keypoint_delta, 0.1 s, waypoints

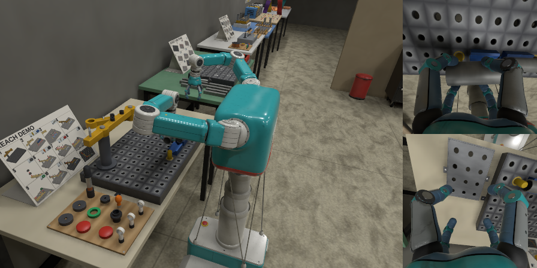R 3 688 1642, -1 100 0, -78 -1 -62, 80, tips 0 -47 123, 47 0 123, 0 47 123, -47 0 123. L -105 753 1253, 1 100 4, -51 -3 86, 55, tips 0 34 122, 35 0 123, 0 -34 123, -33 0 123. Base. Camera 868, 4 50 86, 100 -7 0

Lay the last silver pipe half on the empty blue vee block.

R500499501497501494503500501i501500500m500500500r500500500 L510506508510499491491499512t500475490i464503483m504533486r532503485 B500500500
